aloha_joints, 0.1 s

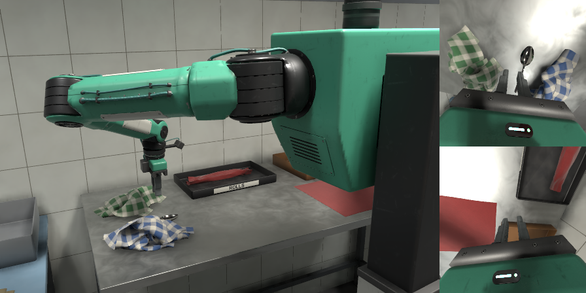R joints 94 47 -111 97 86 -67 -54, 625 -278 170, 10 1 -99, 96 25 10, 20. L joints 85 49 -109 98 79 -64 -41, 595 282 103, 9 -2 -100, -99 7 -9, 20. Torso joints 783. Base. Camera -508 642 567, 85 -46 -27, -48 -87 -3
[1.483, 0.856, -1.905, 1.719, 1.376, -1.113, -0.715, 0.18, 1.640, 0.825, -1.943, 1.687, 1.502, -1.169, -0.945, 0.18, 0.783, 0.000, 0.000, 0.000]

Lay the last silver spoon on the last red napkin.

[1.444, 0.901, -1.917, 1.702, 1.402, -1.108, -0.784, 0.18, 1.652, 0.854, -1.936, 1.698, 1.570, -1.236, -1.057, 0.18, 0.783, 0.000, 0.000, 0.000]
